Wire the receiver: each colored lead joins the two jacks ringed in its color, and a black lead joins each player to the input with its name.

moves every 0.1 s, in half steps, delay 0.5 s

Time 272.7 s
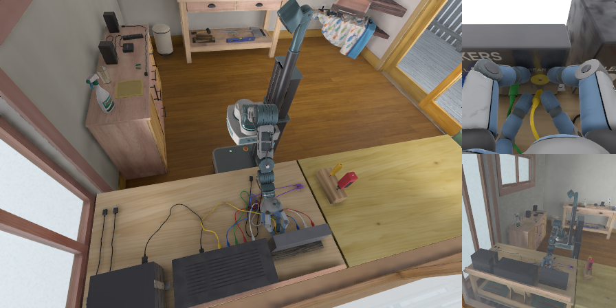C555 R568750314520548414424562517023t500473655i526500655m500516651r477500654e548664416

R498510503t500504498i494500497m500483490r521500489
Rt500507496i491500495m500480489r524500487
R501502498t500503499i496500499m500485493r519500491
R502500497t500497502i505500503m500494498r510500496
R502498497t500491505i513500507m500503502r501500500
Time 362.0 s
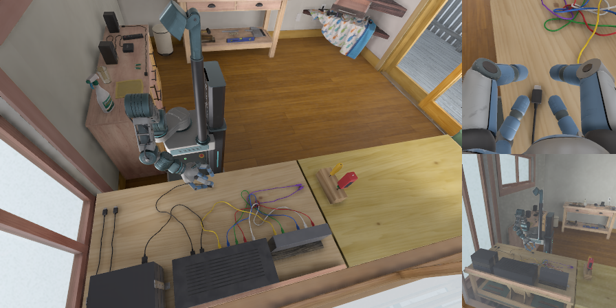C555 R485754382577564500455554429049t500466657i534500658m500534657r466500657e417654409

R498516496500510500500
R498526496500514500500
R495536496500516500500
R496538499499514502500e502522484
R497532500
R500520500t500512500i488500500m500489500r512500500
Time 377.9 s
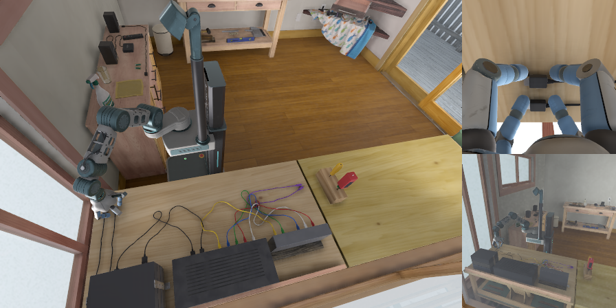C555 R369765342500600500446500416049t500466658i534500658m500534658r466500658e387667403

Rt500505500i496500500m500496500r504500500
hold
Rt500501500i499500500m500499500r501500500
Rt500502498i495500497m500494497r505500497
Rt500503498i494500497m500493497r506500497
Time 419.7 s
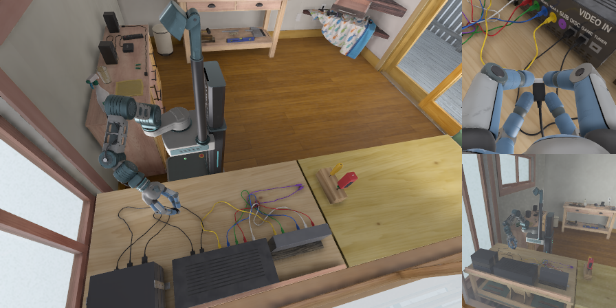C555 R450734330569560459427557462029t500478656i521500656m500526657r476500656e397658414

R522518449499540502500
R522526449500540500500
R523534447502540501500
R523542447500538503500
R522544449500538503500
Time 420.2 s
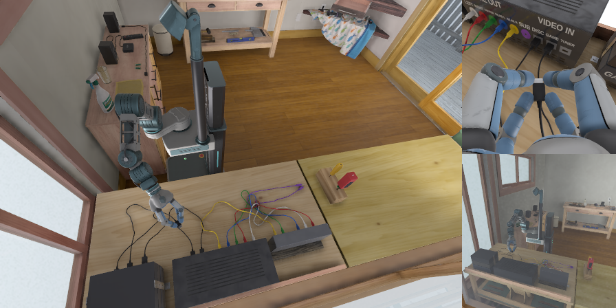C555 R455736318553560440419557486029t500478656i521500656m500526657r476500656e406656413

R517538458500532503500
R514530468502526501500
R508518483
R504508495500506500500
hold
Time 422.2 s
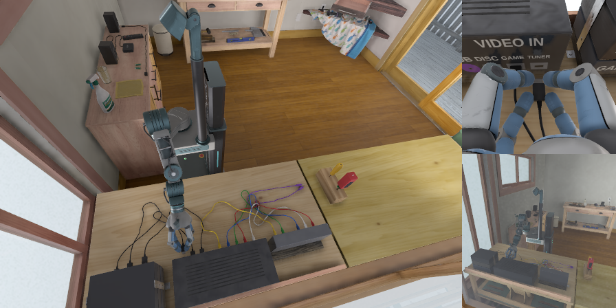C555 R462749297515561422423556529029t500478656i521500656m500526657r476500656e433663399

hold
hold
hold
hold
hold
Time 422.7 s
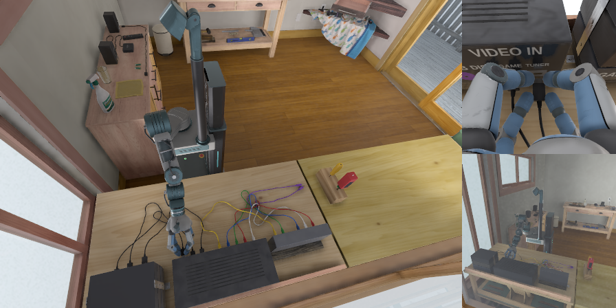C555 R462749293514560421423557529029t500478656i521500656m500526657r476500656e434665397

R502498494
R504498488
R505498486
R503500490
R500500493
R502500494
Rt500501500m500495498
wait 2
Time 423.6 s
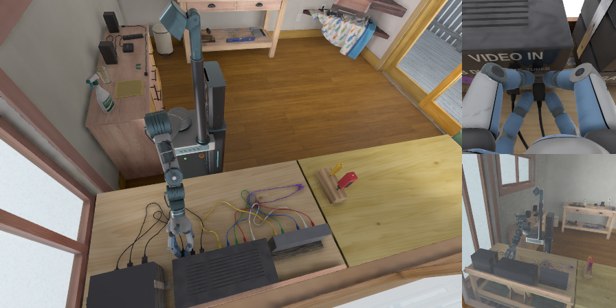C555 R463749291515560421423557529029t500478656i521500656m500526657r476500656e435665396

Ri499500499r505500498
hold
hold
hold
hold
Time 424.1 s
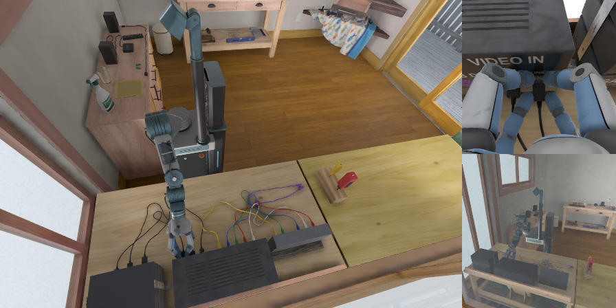C555 R463749290514560421423557529028t500479656i521500656m500525657r476500656e435666395

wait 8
R500500500491496498500
R499500502482494497500t500506498i492500497m500487495r513500495
R498500499481494495500t500513493i480500489m500475487r525500487
R501500496482496497500t500519489i472500482m500466479r534500479
R502500491490496497500t500514492i479500486m500467480r533500480
R504502488t500508496i488500493m500469482r530500482
R505500484t500507497i490500494m500470483r529500483
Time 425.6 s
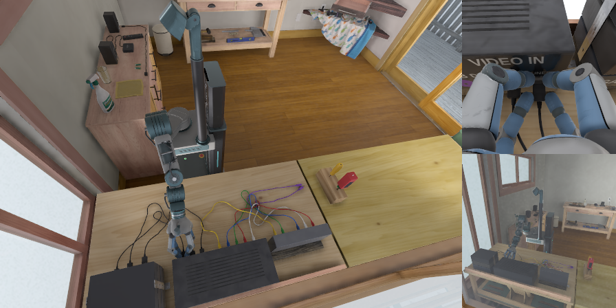C555 R463749290516557419423558526027t500479656i520500655m500525657r476500656e434666395

R506500482i491500495m500471484r528500484
R506500482t500506497i491500495m500472485r527500485
R506502482t500505498i492500496m500474487r526500487
Rt500504498i494500497m500475488r524500488
R506502482t500504498i495500497m500477489r523500489
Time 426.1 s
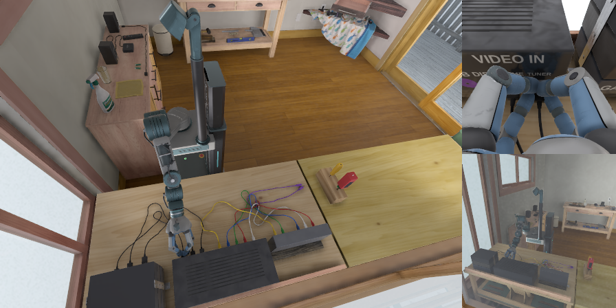C555 R463749289520549415423562518015t500489651i506500648m500524656r478500656e433668395

Rt500503499i496500498m500478490r521500490
Rt500502499i497500499m500480491r520500491
Rt500502499i498500499m500481491r519500491
R507502485t500501500i500500499m500483493r517500493
R504502488t500494502i508500503m500492497r507500497
R503502492t500486504i518500506m500502500r496500500
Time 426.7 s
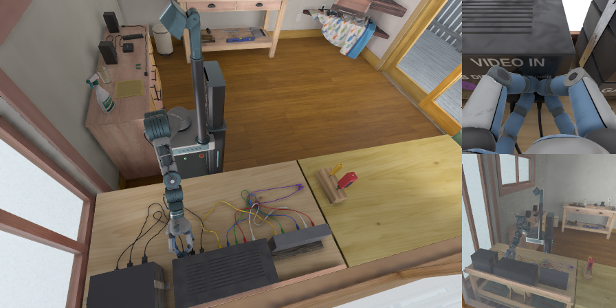C555 R464749288520550416423561518017t500488652i507500650m500524656r478500656e434668394

R502502494t500484504i520500507m500505501r493500501
R502502497t500484504m500505501r492500501
R502500497t500484505i513500505m500505502r493500502
R499500512t500484505i514500505m500503501r493500502
R493502535t500484505i514500504m500501501r494500502
R490494550504500501500t500488504i511500503r495500501
R487478553516500505500t500500501i501500500
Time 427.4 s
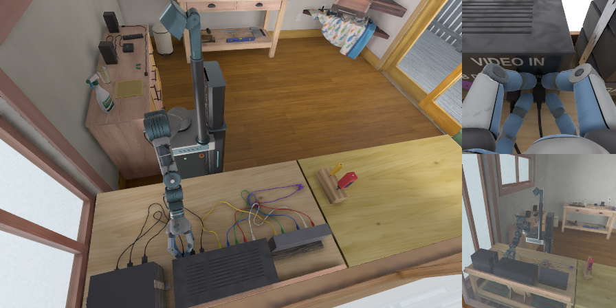C555 R463749289520549415423562518029t500480654i520500654m500528657r474500656e434668394

R488462546524500505500t500506499i497500499m500499500r499500500
R488458542528502506500t500508498i495500499r502500500
R491468531521500506500r503500499
R498484516512500504500
R498496503
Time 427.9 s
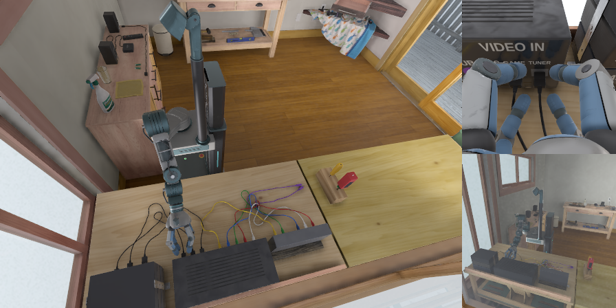C555 R462748296520551416423561519049t500462659i534500659m500530658r468500658e432665398

Rr501500500
Rr501500500
hold
hold
R502514494t500505500i495500500m500495500r505500500
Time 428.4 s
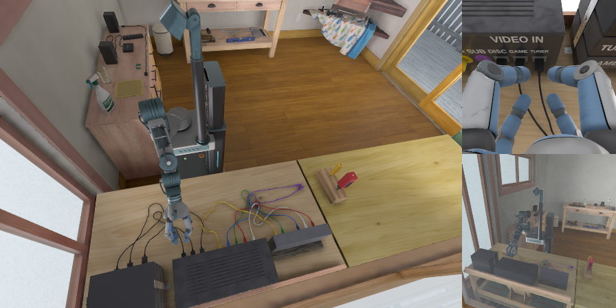C555 R460741304517564425421554528040t500470658i530500658m500530658r469500657e429656407

R504528485
R507542478503500500500
R505546476t500505498i492500497m500492497r507500498
R505542481t500501500i499500500m500499500r501500500
R504534485500500500500
R503524490
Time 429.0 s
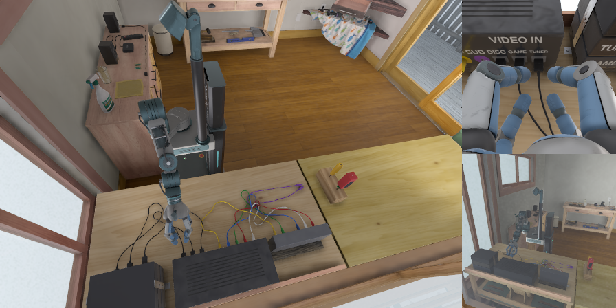C555 R460742304517564425421554529038t500471658i529500658m500529658r471500657e429657406

R502518491t500505500i496500500m500496500r503500500
R502512494i495500500m500495500
R502508497t500505500i495500500m500495500r504500501
R501504498t500503500i497500500m500497500r504500501
R500502497t500502499i497500499m500497499r502500499
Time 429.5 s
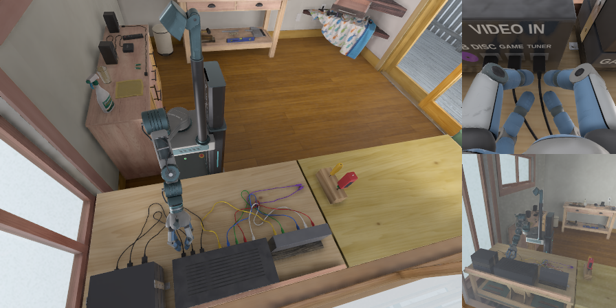C555 R461752298517566426421554529027t500476657i523500657m500523657r477500657e432663398

R500500493t500507497i490500496m500490496r509500496
R503498490t500501500i499500500m500499500r502500500
R504496488t500499501
R505496486t500496502i503500502
R506494482i504500502m500503501r498500501
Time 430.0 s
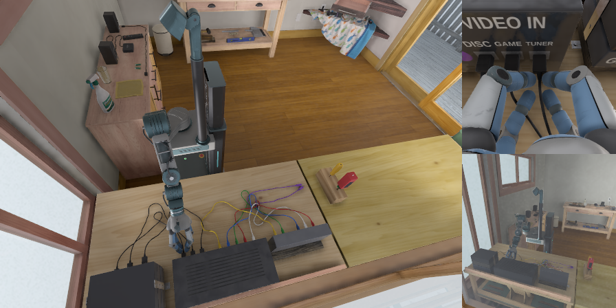C555 R462756297517565426421554529018t500482658i519500658m500519658r480500658e433665396

R506494479t500495502
R508494476i505500502
R508494476t500494503i506500503
R508494476t500493504i507500504
Rt500492504i508500504
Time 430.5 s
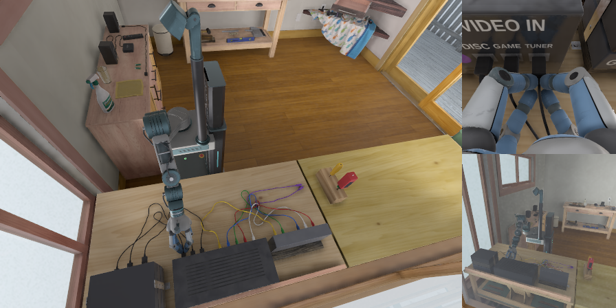C555 R462756296517566427421553530012t500485656i515500656m500516657r483500657e433666395

Rt500491505i509500505
Rt500490505
Rt500489505i510500505
Ri511500505
Rt500488505
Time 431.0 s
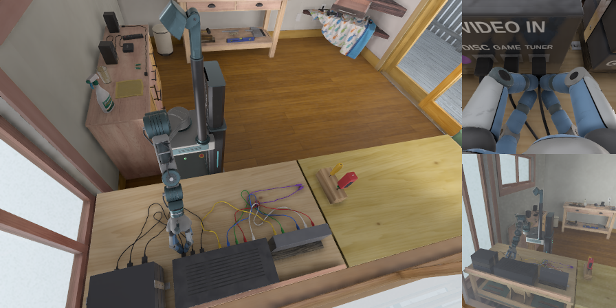C555 R462755296517567427421553530013t500486656i514500655m500518657r482500658e433666395

Rt500487506i512500506
Rt500486506i513500506
hold
Rt500485506i514500506
Ri515500506
Rt500484506
Rt500483506i516500506
hold
Rt500482506i517500506
Rt500482506i517500506
Rt500481506i518500506
hold
Rt500481507i519500507
Rt500480507
Ri519500507
R508494473t500471505i529500505m500508500r491500499
R507496478t500468505i531500505m500509500r489500499
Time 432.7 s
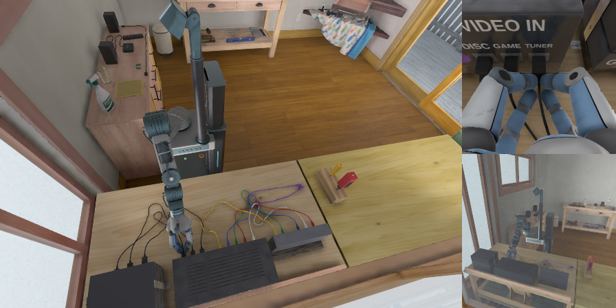C555 R462756296517567428421553531015t500484657i516500657m500518657r482500658e433666395

R506496482t500467504i533500504r488500499
R505496486t500468506i513500501r491500500
R504506511t500495500i490500497r496500500
R510502513t500503500i483500497r499500501
R510500513t500509499i485500497
R496492512t500513498r501500501
R492478517t500513498r502500501
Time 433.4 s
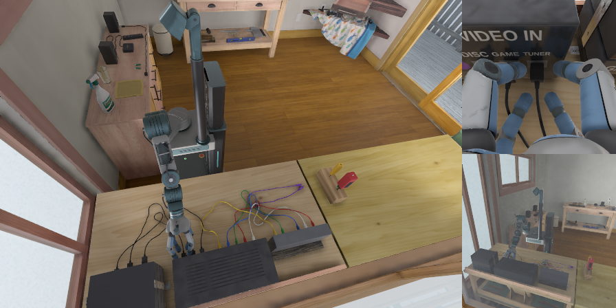C555 R461755294516565426421554530049t500458660i545500661m500526657r471500656e433666395

R492458524499498502500t500512497
R493444530497498500500r502500500
R489444534498500499500t500503499r502500500
R491454531
R498472519
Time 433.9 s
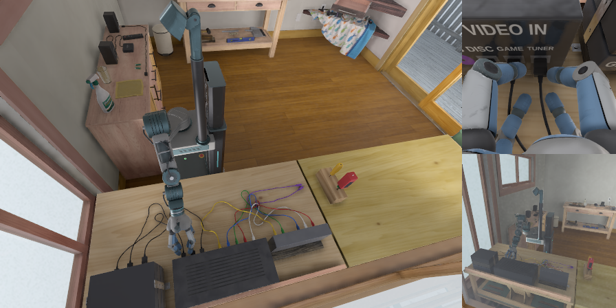C555 R462754297517565426421554529042t500465659i528500658m500527657r471500657e433665396

hold
hold
hold
R521500516500490500500t500498500i501500500m500501500r499500500
R543502530500478500500
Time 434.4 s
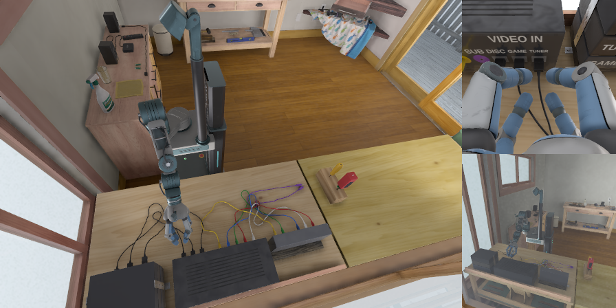C555 R460741304518564425421554528034t500474657i527500657m500527657r473500658e429656407

R564502544500470500500
R572502550500466500500i501500500
R580502556500462500500e495500514
R579502555502460501500
R579502555502460501500
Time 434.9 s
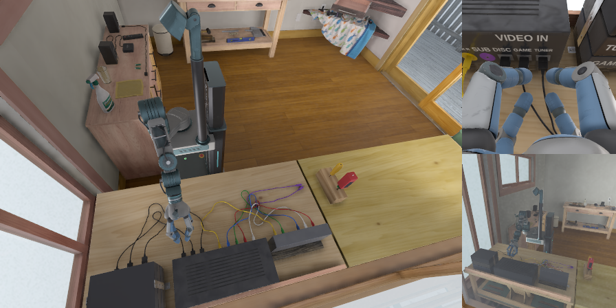C555 R463741306521564426420554525035t500473657i527500657m500527657r473500658e428656408

R583502553501462498500
R582504555501462498500
R579502555500462500500
R580502553502462501500
R578502552502462501500
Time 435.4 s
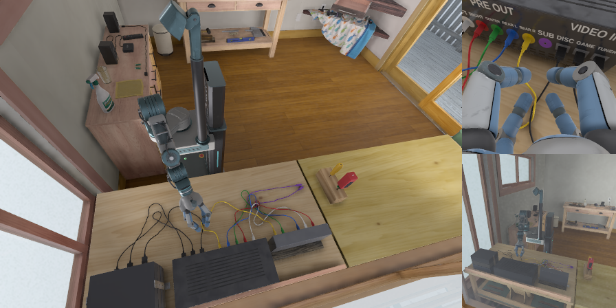C555 R485742321544565438415553495037t500472657i528500658m500528657r472500658e428655411

R567502544501468498500
R547502534501476498500
R525500519500486500500
hold
hold
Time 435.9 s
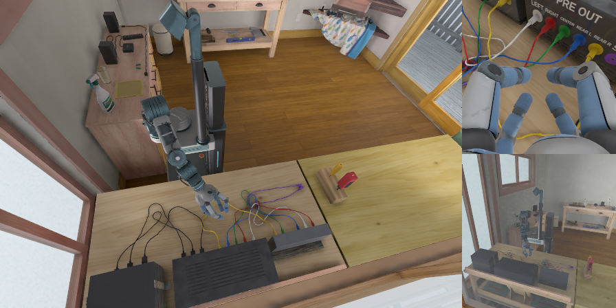C555 R507743336562566457421553468037t500472657i528500658m500528657r472500658e432657410

R500500500
hold
B497500500
B487500499
B472500498
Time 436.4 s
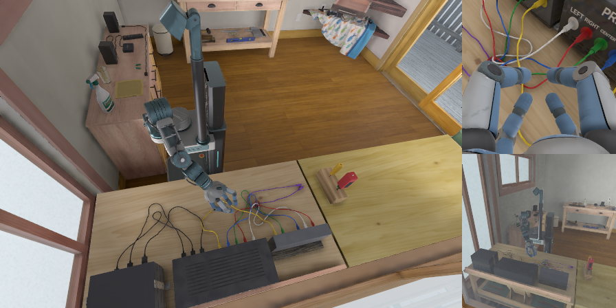C555 R513743341567566464426553459037t500472657i528500658m500528657r472500658e434658408

R504500501 B458500498
B449500498
B443500497
B441500496
B443500496
B449500497
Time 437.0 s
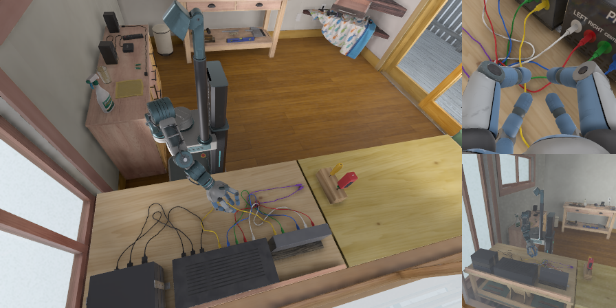C555 R520743342567565464426553459037t500472657i528500658m500528657r472500658e444658411

B458500497
B470500498
B484500499
hold
hold
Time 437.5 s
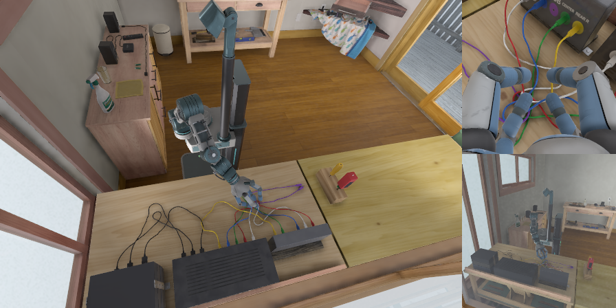C555 R547743348566566464425553460037t500472657i528500658m500528657r472500658e468658417

hold
hold
hold
hold
R524504511500490500500
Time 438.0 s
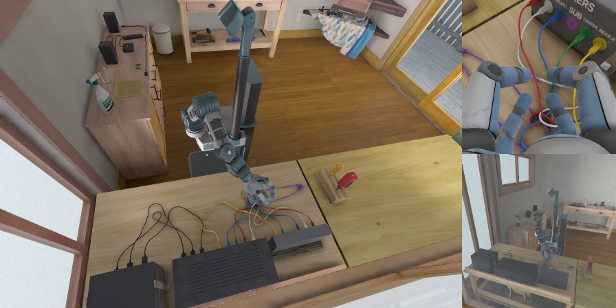C555 R559743351566566463425553461037t500472657i528500658m500528657r472500658e481658420

R549510522500478500500
R570514533500470500500
R581512539500464500500
R590508544502462501500
R591506542502462501500
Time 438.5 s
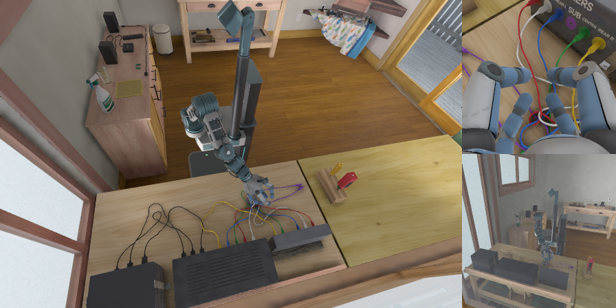C555 R559743351566566463425553461037t500472657i528500658m500528658r472500658e481658420

R590506541500460500500
R588506542500460500500
R590508541500462500500
R591512542500462500500
R590522541500462500500
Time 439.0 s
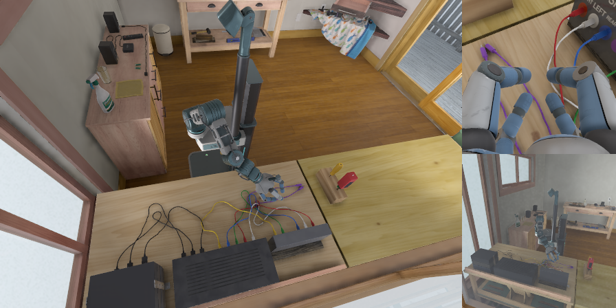C555 R577745360573566482438553442037t500472657i528500658m500528658r472500658e490663414

R588532540500462500500
R575534534500468500500
R555528527500476500500
R529516515500488500500
hold
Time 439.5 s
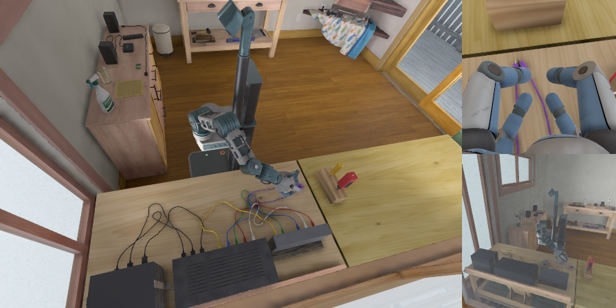C555 R600748371574567508461553424037t500472657i528500658m500528658r472500658e506674406

hold
hold
hold
R491500496499498502500
R481502488498496503500
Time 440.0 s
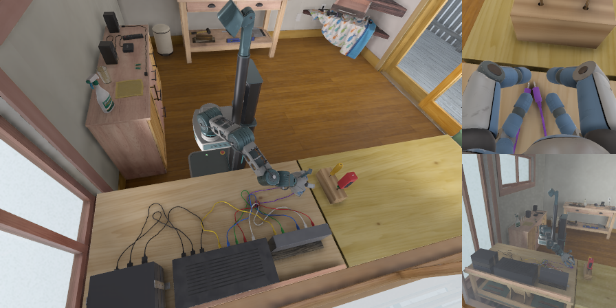C555 R617755380569567527481552417037t500472657i528500658m500528658r472500658e523688401

R473506482498496506500
R472512484497496508500
R477520487497496508500
R483530492
R497534500
